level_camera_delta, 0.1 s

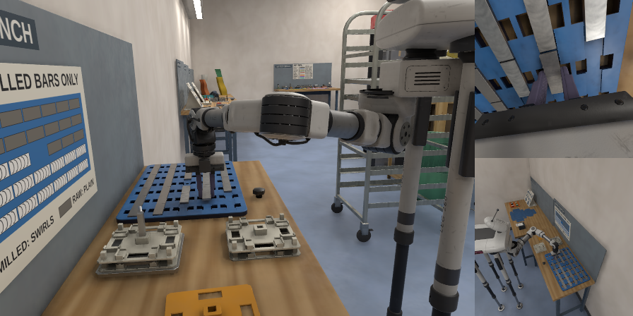R -103 349 970, 0 100 0, 100 0 10, 24. Base. Camera 377, -1 24 97, 100 3 0

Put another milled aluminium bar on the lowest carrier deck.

R494475488500500500490 B500500500
